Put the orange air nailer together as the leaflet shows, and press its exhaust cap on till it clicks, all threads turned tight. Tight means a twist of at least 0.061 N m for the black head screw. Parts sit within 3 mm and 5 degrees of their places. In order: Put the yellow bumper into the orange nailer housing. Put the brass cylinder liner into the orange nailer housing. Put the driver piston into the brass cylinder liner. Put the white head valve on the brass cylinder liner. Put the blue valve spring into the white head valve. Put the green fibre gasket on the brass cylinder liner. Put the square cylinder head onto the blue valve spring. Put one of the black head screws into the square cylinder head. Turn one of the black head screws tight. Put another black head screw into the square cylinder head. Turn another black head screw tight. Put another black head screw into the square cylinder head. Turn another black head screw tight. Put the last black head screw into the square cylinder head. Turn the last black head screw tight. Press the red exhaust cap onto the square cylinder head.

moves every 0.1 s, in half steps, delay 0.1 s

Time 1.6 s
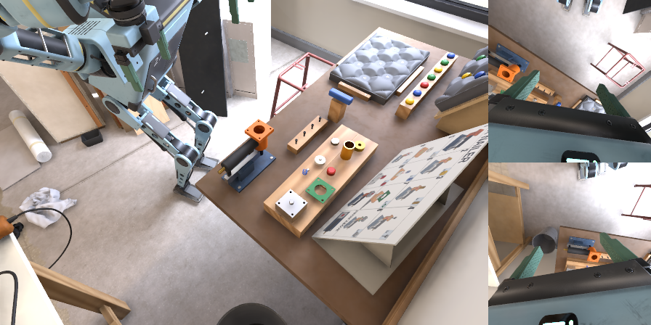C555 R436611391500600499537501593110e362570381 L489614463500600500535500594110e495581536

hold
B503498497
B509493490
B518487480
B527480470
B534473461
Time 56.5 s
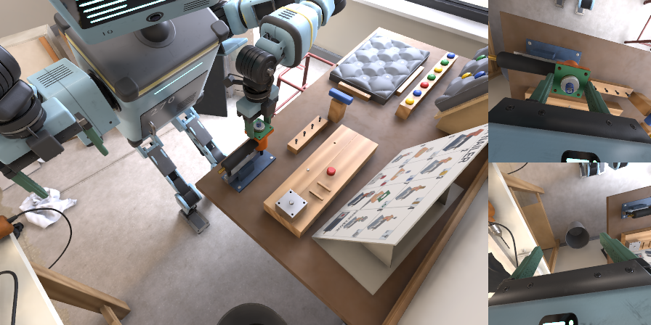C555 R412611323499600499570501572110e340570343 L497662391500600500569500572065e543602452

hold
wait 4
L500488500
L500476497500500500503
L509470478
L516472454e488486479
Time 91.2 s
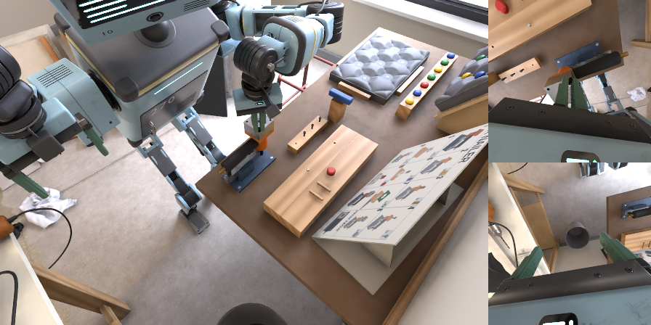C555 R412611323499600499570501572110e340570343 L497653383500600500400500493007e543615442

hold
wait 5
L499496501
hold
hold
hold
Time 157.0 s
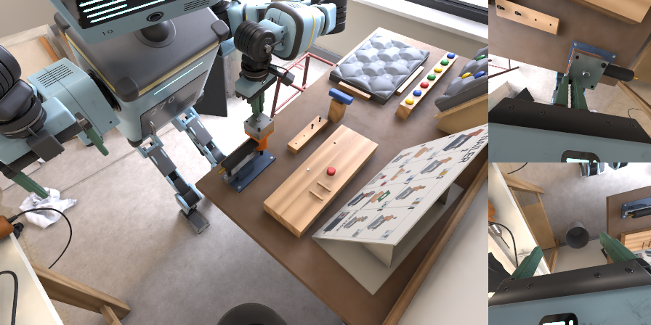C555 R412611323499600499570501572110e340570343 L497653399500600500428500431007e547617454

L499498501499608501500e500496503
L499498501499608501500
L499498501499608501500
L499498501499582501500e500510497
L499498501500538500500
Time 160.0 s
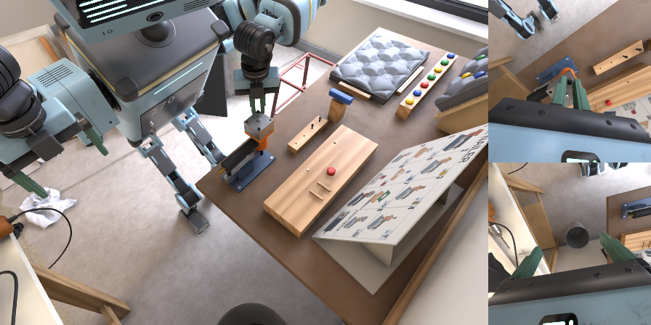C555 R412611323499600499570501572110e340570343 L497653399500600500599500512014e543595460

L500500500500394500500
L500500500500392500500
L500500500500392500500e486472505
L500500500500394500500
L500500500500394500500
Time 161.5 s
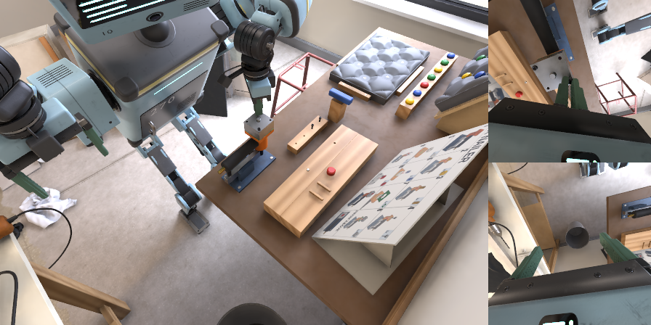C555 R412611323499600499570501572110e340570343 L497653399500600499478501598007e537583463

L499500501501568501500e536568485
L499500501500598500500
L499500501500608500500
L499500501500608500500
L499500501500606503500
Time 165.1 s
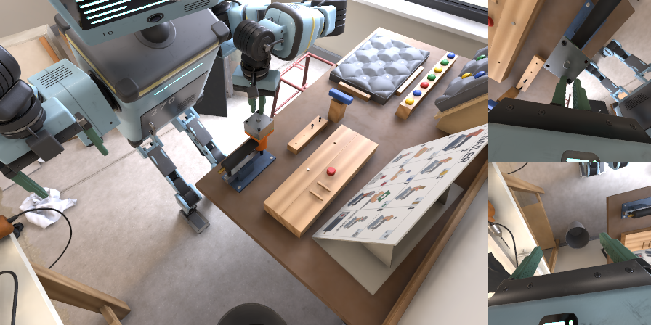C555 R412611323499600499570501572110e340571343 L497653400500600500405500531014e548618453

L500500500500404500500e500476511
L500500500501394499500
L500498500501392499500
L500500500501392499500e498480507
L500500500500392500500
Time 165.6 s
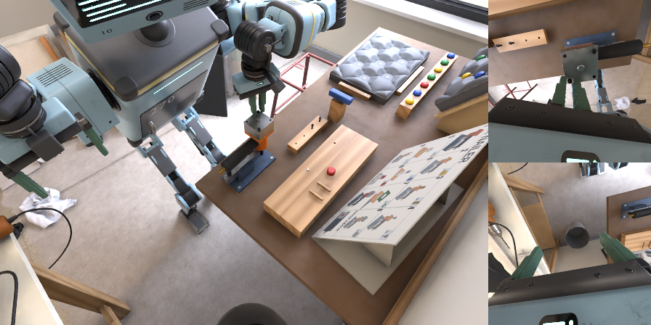C555 R412611323499600499570501572110e340570343 L497653399500600500413500451014e547614455

L500500500500392500500e497478508
L500500500501394499500
L500500500501394499500e496474507
L500500500500392500500
L500498500500392500500
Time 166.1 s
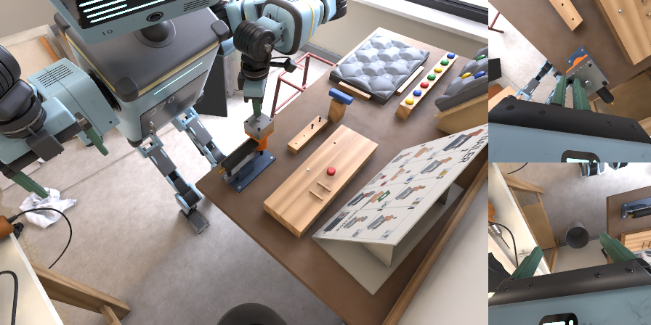C555 R412611323499600499570501572110e340570343 L497653399500600500505500400014e546606457

L500500500501392501500e494474508
L500500500501394501500
L500500500501394499500
L500500500501392499500e491474505
L500500500500392500500
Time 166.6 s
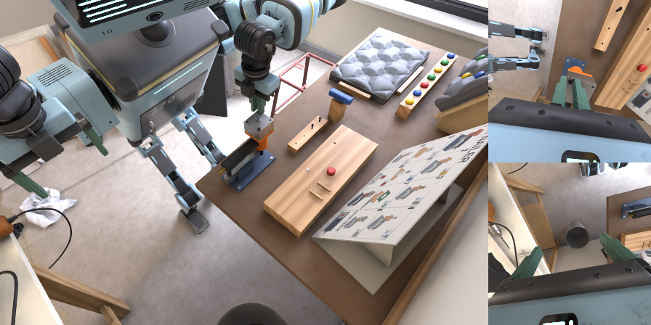C555 R412611323499600499570501572110e340570343 L497653399500600500582500442014e545601459

L501498501500392500500
L501500501501394499500e490472507
L500500500501394499500
L499500499500394500500e487470507
L500500500500392500500
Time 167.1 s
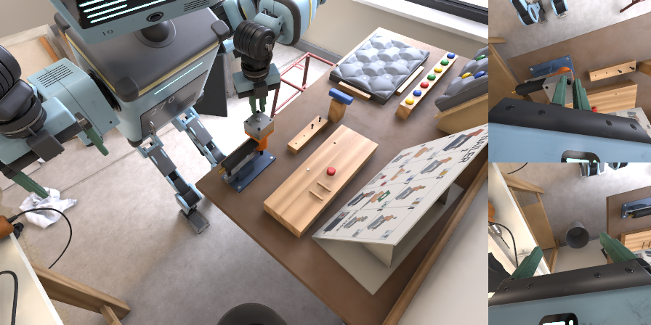C555 R412611323499600499570501572110e340570343 L497653400500600500592499539014e542594460

L500500500500392500500
L501500499500394500500e486472505
L500500500500394500500
L500498500500392500500
L500500500500416500500e484474504
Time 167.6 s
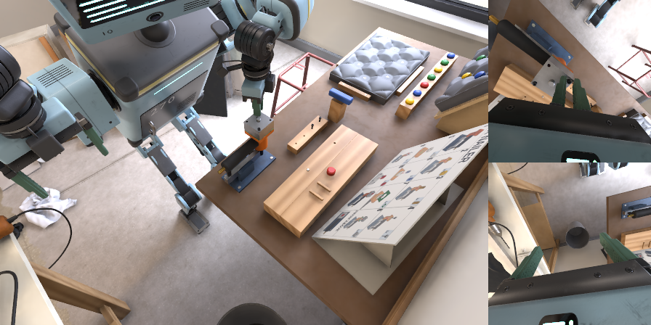C555 R412611323499600499570501572110e340570343 L497653399500600500517500599014e539586462

L500500500500460500500
hold
hold
L500500500500500500486
hold
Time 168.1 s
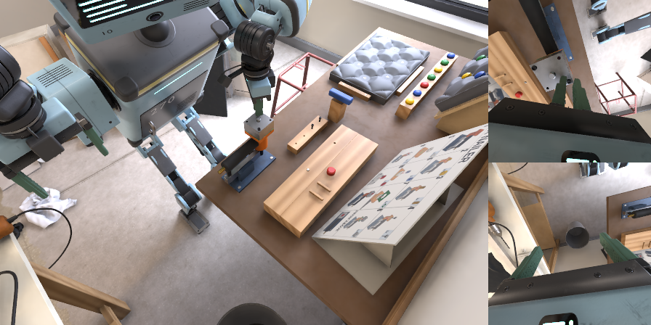C555 R412611323499600499570501572110e340570343 L497653399500600500479500598014e537583463

hold
hold
L499500501500524500500e516528493
L499500501500566500500e534564486
L499500501501594501500
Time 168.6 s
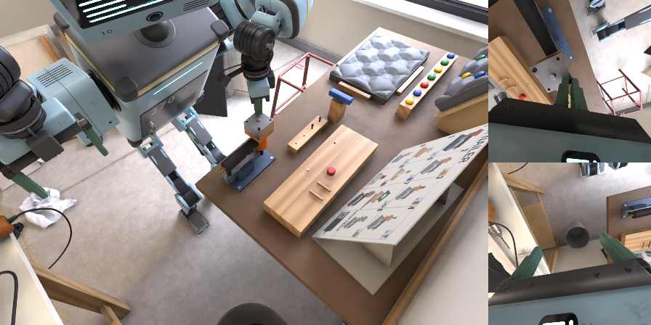C555 R412611323499600499570501572110e340570343 L497653399500600500492500600006e538585462

L499500501501602501500
L499500501500602500500
L499500501499602501500
L500500503500602503500e510524499
L500500503501602501500
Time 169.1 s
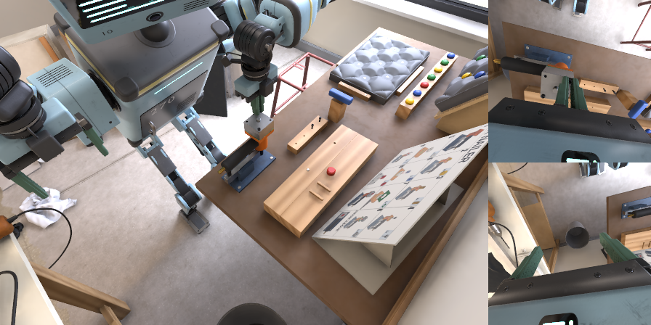C555 R412611323499600499570501572110e340570343 L497653399500600499576500565006e544597460

L500500503500604500500
L500500503500604500500e507524493
L500500503500580500500
L499500501500540500500
hold
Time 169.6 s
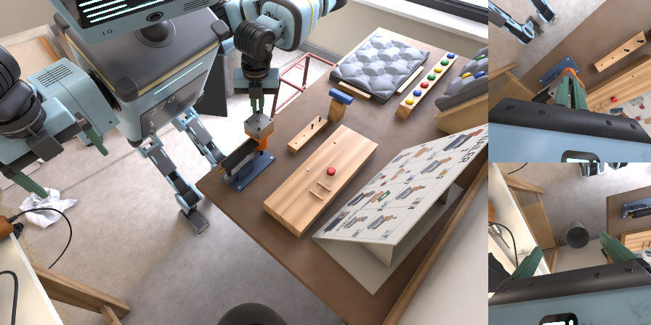C555 R412611323499600499570501572110e340570343 L497653399500600500599500488007e546603458

L500500500
hold
L500500500500522500500
L500500500500558500500
L500500500499564501500e503514497
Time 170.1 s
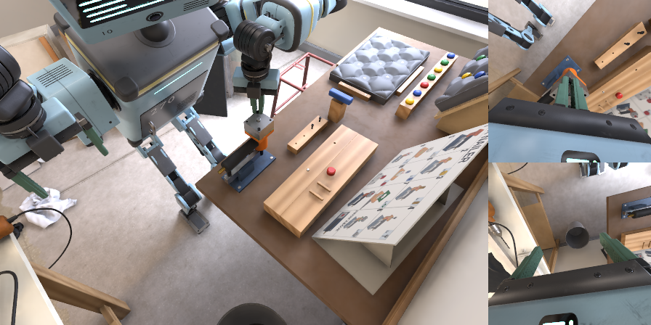C555 R412611323499600499570501572110e340570343 L497653399501600500597500475007e546604458

L500500500499534501500
hold
hold
L499500501501538501500
L499500501501572501500
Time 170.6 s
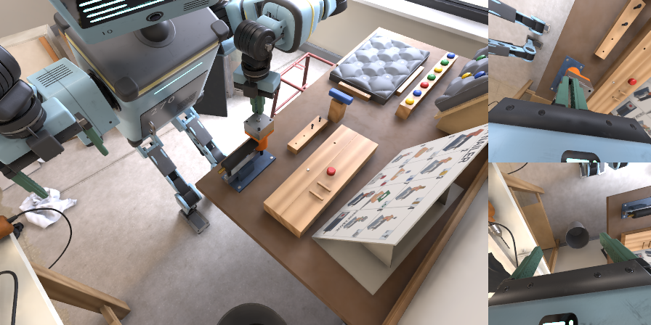C555 R412611323499600499570501572110e340570343 L497653399500600500583500444006e546607457

L497500500500554500500
L497500500500520500500e500498500
hold
hold
L497500500501538501500
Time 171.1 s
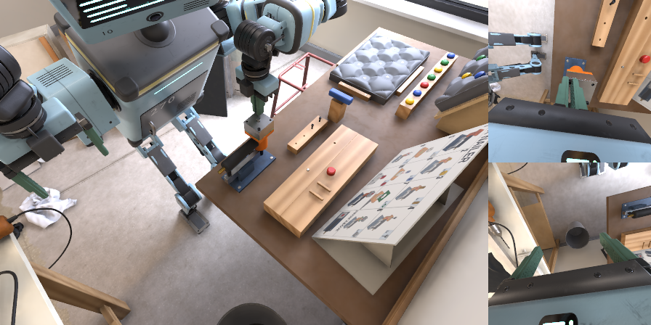C555 R412611323499600499570501572110e340570343 L497653399500600500567500426006e547607457

L497500500500572500500
L497500500499554501500
L499500501500520503500
L499500501501504501500
hold
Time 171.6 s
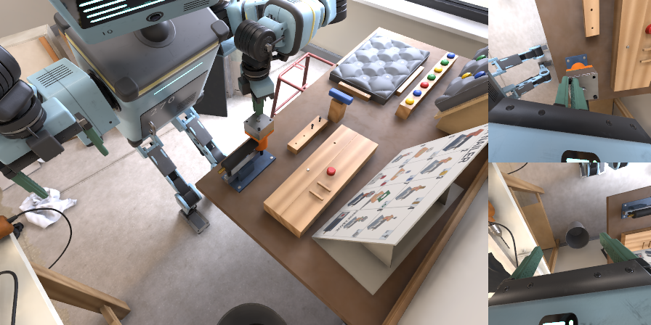C555 R412611323499600499570501572110e340570343 L497653399500600500538500408007e547610456

L499500501500502500511
hold
hold
hold
hold
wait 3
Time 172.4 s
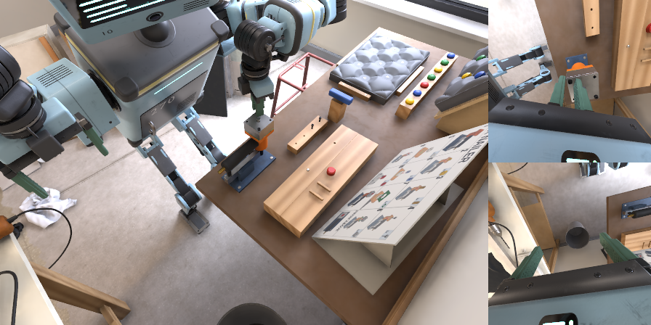C555 R412611323499600499570501572110e340570343 L497653399500600500537500407018e547610456

L500484500
L500470500500498500503
L507464502500490500500e494472508
L514468506501482499500e497476514
L522480509501472499500e502490520
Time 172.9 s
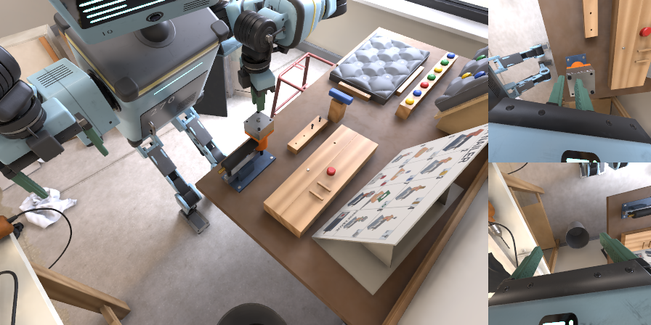C555 R412611323499600499570501572110e340570343 L498647400500600500542500409021e546607457

L528496509500466500500e507500527
L532512511500464500500e508502534
L535520513500464500500
L531520512500464500500
L525518509500464500500
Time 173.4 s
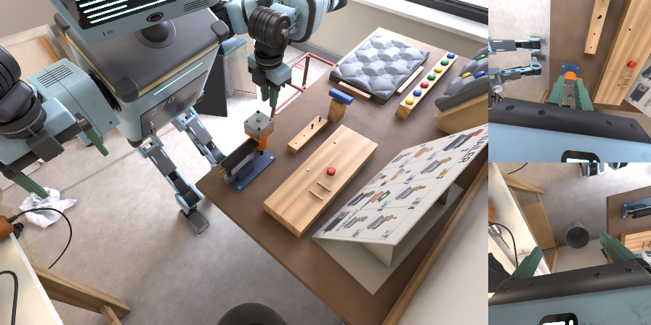C555 R412611323499600499570501572110e340570343 L506648403500600500568500427021e548607464

L521518507500464500500
L521520507500464500500
L525522509500464500500
L527524510501464499500
L527526510501464499500
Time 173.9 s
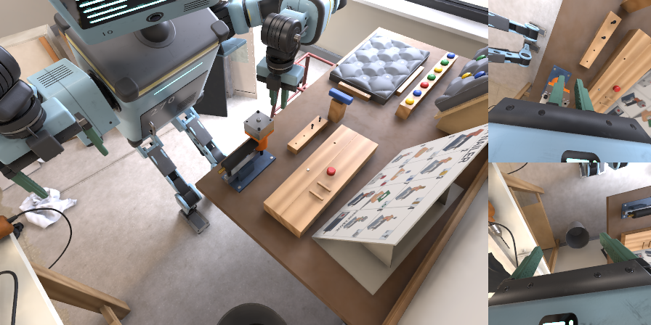C555 R412611323499600499570501572110e340570343 L512653405500600500589500454021e549610470

L527526510500464500500
L528524509500464500500e504510527
L527524510500464500500e502508526
L527524510500464500500e501506524
L527526510500464500500
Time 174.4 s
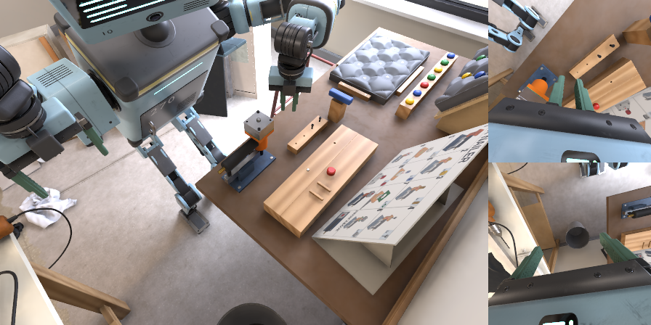C555 R412611323499600499570501572110e340570343 L520660408500600500599500487021e550613477

L528526509500464500500
L528526509500464500500
L527524510500464500500
L528524509500464500500
L528526509500464500500
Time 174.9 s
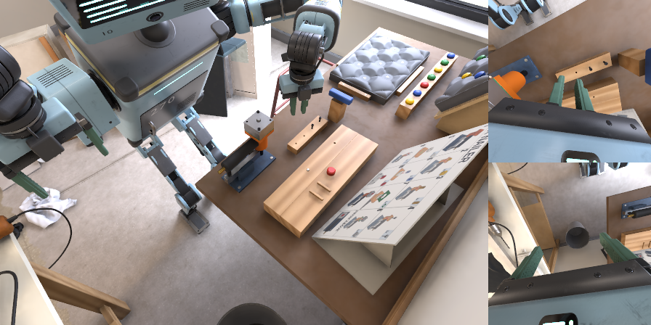C555 R412611323499600499570501572110e340570343 L527667410500600500598500522021e551616483

L527526510500464500500
L527524510501464499500
L527526510501464499500
L528526509500464500500e500508517
L528524509500464500500e498504516
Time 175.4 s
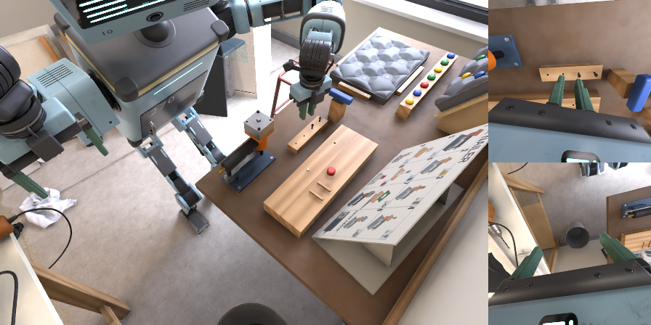C555 R412611323499600499570501572110e340570343 L535675413500600500585500553021e551620487

L524524508500466500500
L518524507500470500500
L511528506500482500500
L508528503
L504518501500498500500
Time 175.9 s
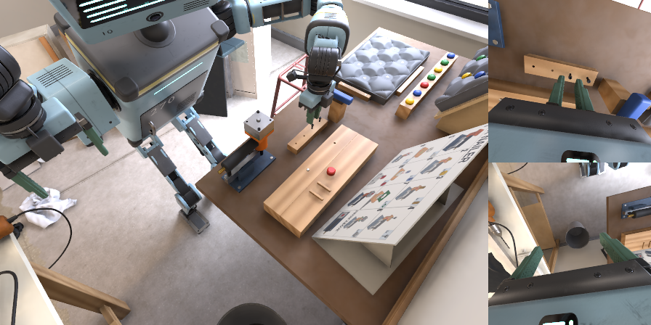C555 R412611323499600499570501572110e340570343 L540682415500600500569500572021e551623490

hold
hold
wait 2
L499510499
L500520497
L500522500
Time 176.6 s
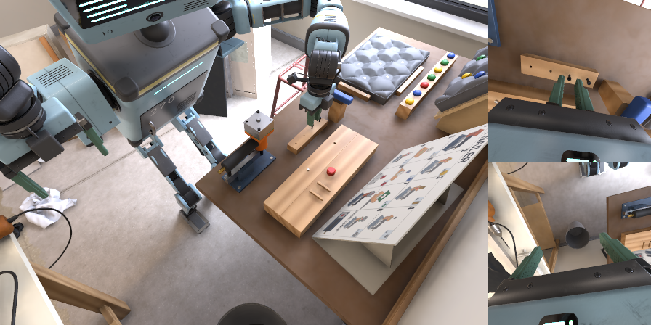C555 R412611323499600499570501572110e340570343 L540684415500600500568500573021e551624491

L500520500
hold
L500504500
hold
hold
L500500500500500500479
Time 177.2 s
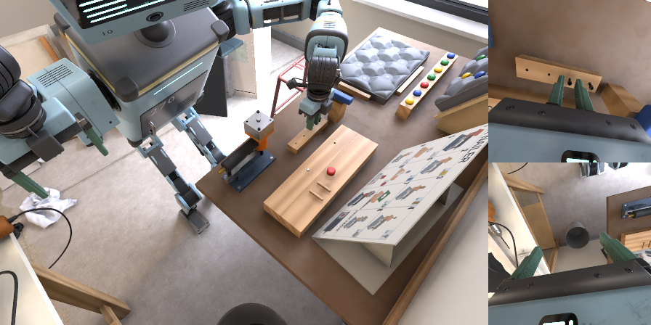C555 R412611323499600499570501572110e340570343 L540688415500600500568500573021e551626490

hold
hold
hold
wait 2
L500482500
L500462500
